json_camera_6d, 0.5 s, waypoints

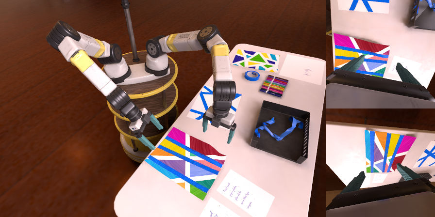R -33 134 904, 58 68 45, 28 -69 66, 110. L 250 121 887, 10 72 69, 79 37 -49, 110. Camera 929, -7 -71 -70
{"right": {"position": [-0.033, 0.134, 0.904], "rotation": [-0.763, 0.257, 0.593, 0.284, -0.691, 0.665], "gripper": 0.110}, "left": {"position": [0.250, 0.121, 0.887], "rotation": [0.604, -0.594, 0.532, 0.791, 0.366, -0.489], "gripper": 0.110}}

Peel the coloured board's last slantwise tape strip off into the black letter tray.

{"done": true}
